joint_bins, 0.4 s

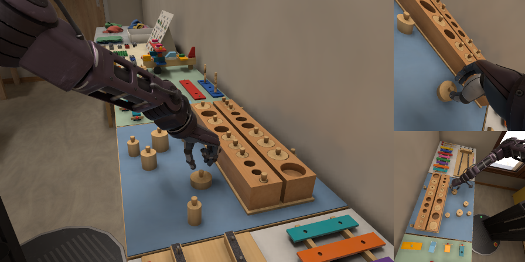R joints -44 59 6 100 25 -25 45, 288 -443 59, 0 0 -100, 97 -25 0, 26, tips 13 20 104, 20 59 105, 6 59 105, -8 34 55, -18 32 50. Torso joints 758. Base. Camera -116 -827 423, 64 62 -45, 70 -72 -1

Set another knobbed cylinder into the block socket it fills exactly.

130 128 126 126 128 129 127 85 128 128 128 128 128 128 128 128 128 128 128 128 128 128 128 128 128 128 128
